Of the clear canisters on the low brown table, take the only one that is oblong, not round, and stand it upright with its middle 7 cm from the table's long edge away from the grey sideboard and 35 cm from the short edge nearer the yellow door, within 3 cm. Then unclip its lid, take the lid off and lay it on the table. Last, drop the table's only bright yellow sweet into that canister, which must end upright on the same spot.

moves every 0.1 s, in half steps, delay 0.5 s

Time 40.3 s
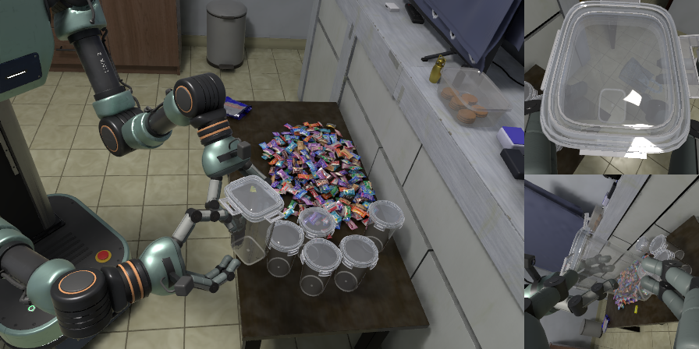C544 R498641354580512559521586454070t500453642i512541643m488541643e384646361 L507646372543570443421499439053t500538645i512467646m488468647e434657441

R451514467
R457512469
R466508477
R482504490
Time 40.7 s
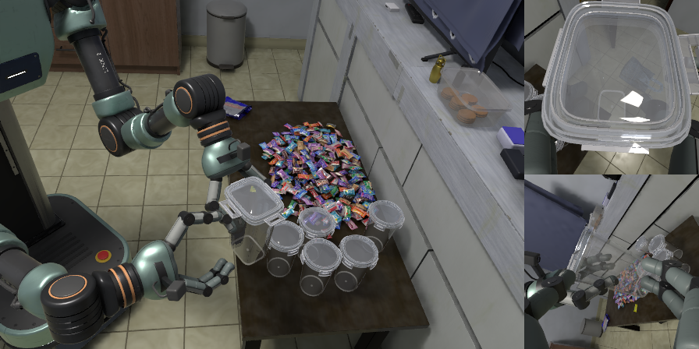C544 R495642351580512559521586454071t500452642i512541643m488541643e382648360 L507646372543571444421500439053t500538645i512467646m488468647e434657441

hold
hold
hold
hold
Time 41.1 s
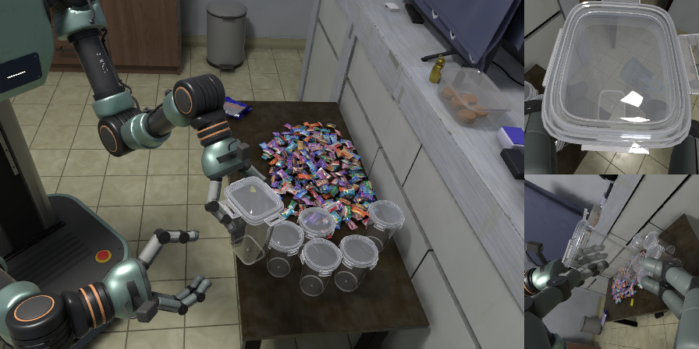C544 R486645345580512559521586454066t500457642i512541643m488541643e376652357 L507646372543571444421500439053t500538645i512467646m488468647e434657441

L497510523500492500500
L496526546500484500500
L493540569500476500500
L493548584500472500500
L492552592500470500500
